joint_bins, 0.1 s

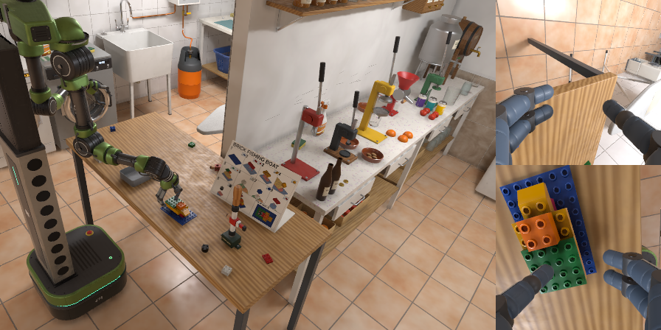R joints 67 -3 99 36 -77 116, 292 -560 77, 0 0 -100, -100 10 0, 52, tips 0 -35 146, 12 34 146, -12 34 146. L joints 45 -8 99 75 -52 107, 508 419 141, 62 -14 -77, 78 1 62, 51, tips 0 35 145, 12 -34 147, -12 -34 146. Torso joints 816. Base. Camera -486 -1644 1259, 63 52 -58, 69 -71 12

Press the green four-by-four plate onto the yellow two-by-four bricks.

128 128 125 128 130 127 104 128 128 128 128 128 128 128 128 128 128 128 128 128 128 128 104 128 128 128 128 128 128 128 128 128 128 128 128 128
